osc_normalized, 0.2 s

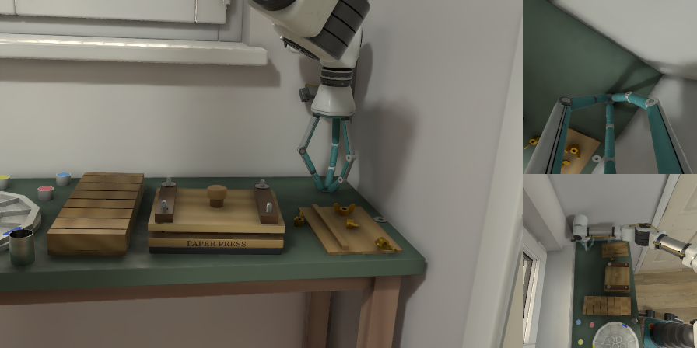R 667 -491 13, 0 0 -100, 22 -98 0, 10, tips 0 -10 200, 10 6 200, -11 7 200. Base. Camera -451 -380 380, 95 2 -30, 4 -100 5

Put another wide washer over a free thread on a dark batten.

[-0.001, -0.002, 0.022, 0.000, 0.000, 0.000, 1.00, 0.000, 0.000, 0.000, 0.000, 0.000, 0.000, 0.000, 0.000, 0.000, 0.000, 0.000, 0.000]
